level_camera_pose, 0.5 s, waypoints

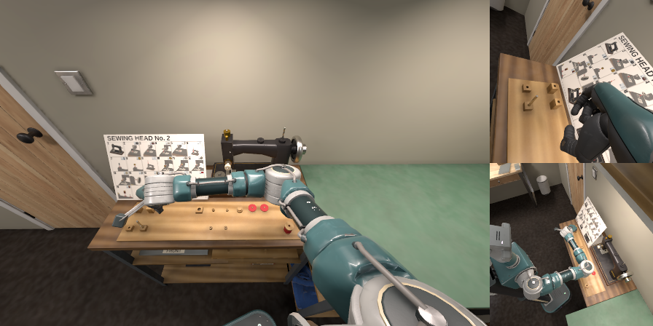R -321 516 313, -8 99 8, -80 -11 59, 8, tips 17 30 107, 18 64 108, 7 44 74, -10 40 66, -21 39 60. Base. Head -21 44. Camera 654, 0 69 72, 100 0 0
R420629328492599508420489559008t500500500i500500500m500500500r500500500l500500500 B500500500 E500500

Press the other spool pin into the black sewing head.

R400643323492599507423489563008m500500499r500500499
